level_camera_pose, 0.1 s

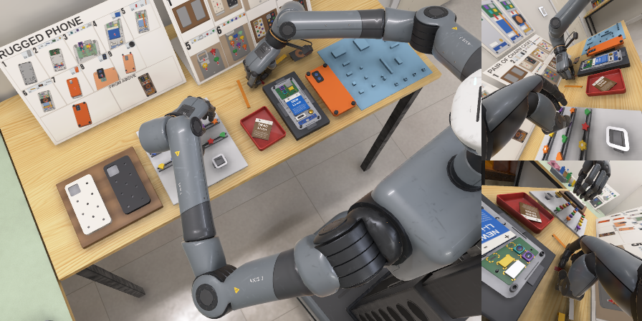R 20 1148 725, -4 100 -3, -83 -5 -55, 0, tips 17 36 107, 25 55 109, 6 44 69, -13 40 61. L -127 1043 532, 12 98 14, -38 17 -91, 21, tips 17 -28 123, 25 -66 125, 6 -65 125, -14 -66 121. Base. Camera 1147, -3 93 38, 100 3 0
R505787431496600497417495445000t500500500i500500500m500500500r500500500 L468761383512598514462517409021t500500500i500500500m500500500r500500500 B500500500

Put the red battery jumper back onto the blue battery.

Rt501503499i500496498m500500498r500501498
